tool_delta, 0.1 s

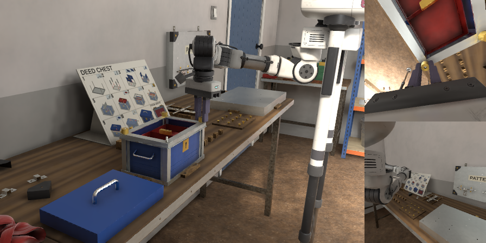R 69 301 1079, 0 100 0, -71 0 70, 19. Base. Camera 445, 1 28 96, 100 -2 0

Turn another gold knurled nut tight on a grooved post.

R500500500500500551481 B500500500
